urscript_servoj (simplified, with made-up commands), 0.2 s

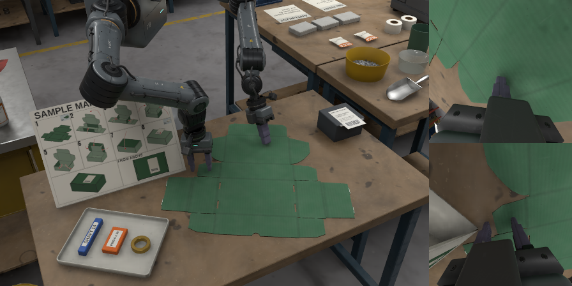R joints 85 73 -118 124 -58 -22 36, 333 -346 22, 9 2 -100, 98 16 10, 45. L joints 81 -8 -113 68 -47 -16 35, 519 -157 19, 32 -26 -91, -70 58 -41, 0. Torso joints 420. Base. Camera 675 -1442 1002, -20 76 -61, 97 24 -2
right: servoj([1.4803, 1.2762, -2.0560, 2.1608, -1.0092, -0.3838, 0.6238])
right: rq_move(132)
left: servoj([1.4077, -0.1379, -1.9753, 1.1923, -0.8142, -0.2727, 0.6161])
left: rq_move(255)
set_torso([0.420])
set_base([0.000, 0.000, 0.0000])

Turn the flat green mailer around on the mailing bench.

right: servoj([1.4639, 1.2565, -2.0562, 2.1316, -0.9882, -0.3817, 0.6122])
left: servoj([1.3945, -0.1433, -1.9822, 1.1771, -0.8023, -0.2749, 0.6074])
set_base([0.000, 0.000, -0.0001])
